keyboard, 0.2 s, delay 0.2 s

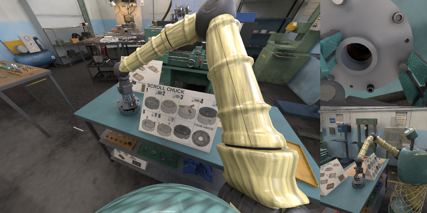R -220 465 602, 0 100 -1, 58 -1 -82, 99. Base. Head -20 40. Camera 553, 0 64 76, 100 0 0

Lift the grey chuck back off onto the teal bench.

> r4 x9
